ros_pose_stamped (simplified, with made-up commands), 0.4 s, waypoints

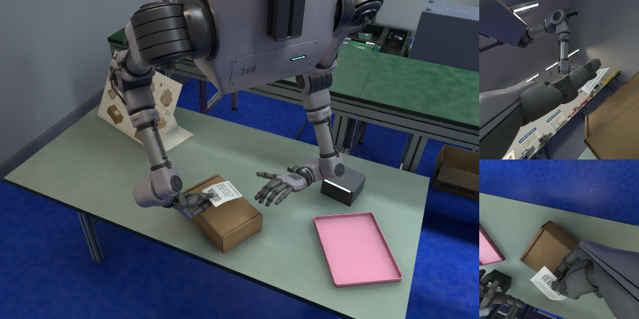R -90 -90 162, -20 97 -10, 2 -10 -99, 0, tips 15 41 124, 21 53 125, 5 50 126, -12 43 56, -28 40 51. L -11 76 128, 26 -76 -59, -7 60 -80, 45, tips 113 -46 54, 26 -106 124, 5 -106 125, -15 -99 122, -39 -101 104. Base. Camera 769 -448 1112, -67 36 -65, 46 89 1
right_pose: {position: {x: -0.0901, y: -0.0898, z: 0.1621}, orientation: {x: -0.739, y: -0.076, z: 0.069, w: 0.665}}
right_gripper: {position: 0.0000}
right_thumb: {thumb_x: 0.0150, thumb_y: 0.0414, thumb_z: 0.1244}
right_index: {index_x: 0.0210, index_y: 0.0532, index_z: 0.1248}
right_middle: {middle_x: 0.0050, middle_y: 0.0505, middle_z: 0.1258}
right_ring: {ring_x: -0.0118, ring_y: 0.0427, ring_z: 0.0555}
right_little: {little_x: -0.0278, little_y: 0.0403, little_z: 0.0506}
left_pose: {position: {x: -0.0114, y: 0.0764, z: 0.1283}, orientation: {x: -0.089, y: 0.887, z: -0.441, w: 0.103}}
left_gripper: {position: 0.0449}
left_thumb: {thumb_x: 0.1132, thumb_y: -0.0459, thumb_z: 0.0540}
left_index: {index_x: 0.0259, index_y: -0.1057, index_z: 0.1243}
left_middle: {middle_x: 0.0050, middle_y: -0.1060, middle_z: 0.1250}
left_ring: {ring_x: -0.0154, ring_y: -0.0986, ring_z: 0.1218}
left_little: {little_x: -0.0395, little_y: -0.1009, little_z: 0.1038}
base: {forward: 0.0000, left: 0.0000, turn_left: 0.000}

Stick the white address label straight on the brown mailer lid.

right_pose: {position: {x: -0.0945, y: -0.0827, z: 0.1426}, orientation: {x: -0.740, y: -0.074, z: 0.068, w: 0.666}}
right_thumb: {thumb_x: 0.0169, thumb_y: 0.0558, thumb_z: 0.1189}
right_index: {index_x: 0.0200, index_y: 0.0455, index_z: 0.1218}
right_middle: {middle_x: 0.0050, middle_y: 0.0437, middle_z: 0.1218}
right_ring: {ring_x: -0.0116, ring_y: 0.0427, ring_z: 0.0555}
right_little: {little_x: -0.0275, little_y: 0.0400, little_z: 0.0508}
left_pose: {position: {x: -0.0230, y: 0.0797, z: 0.1284}, orientation: {x: -0.088, y: 0.886, z: -0.446, w: 0.091}}
left_gripper: {position: 0.0452}
left_thumb: {thumb_x: 0.1125, thumb_y: -0.0459, thumb_z: 0.0542}
left_index: {index_x: 0.0260, index_y: -0.1051, index_z: 0.1244}
left_middle: {middle_x: 0.0050, middle_y: -0.1058, middle_z: 0.1251}
left_ring: {ring_x: -0.0154, ring_y: -0.0989, ring_z: 0.1217}
left_little: {little_x: -0.0399, little_y: -0.1014, little_z: 0.1035}
base: {forward: -0.0001, left: -0.0003, turn_left: 0.000}
